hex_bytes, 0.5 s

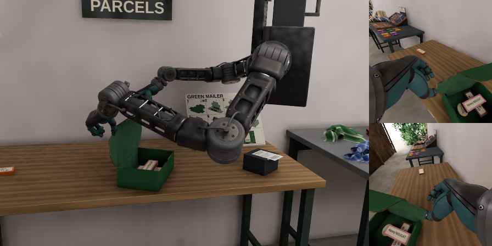R -188 360 1599, -2 79 -61, -99 9 14, 31, tips 15 24 125, 24 70 125, 6 69 125, -10 40 66. L -257 350 1197, 21 81 55, 96 -6 -27, 30, tips 15 -25 124, 24 -70 125, 7 -70 125, -10 -40 66. Base. Camera 597, 1 25 97, 100 -3 0

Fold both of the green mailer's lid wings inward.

7F880082F800800800AE280080080080080080080080080080080080083A77D91A80D8277B8AAB800800800800800800800800800800800800800800800
